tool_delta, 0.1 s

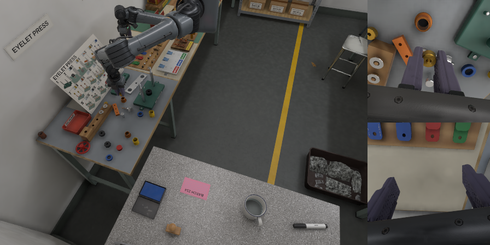R -427 984 1371, 0 100 0, -12 0 -99, 94. L -414 1014 912, 0 100 -1, 99 0 -13, 20. Base. Camera 1919, -3 83 56, 100 4 0

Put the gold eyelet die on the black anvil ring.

R500500500 L538530499499500491490 B500500500
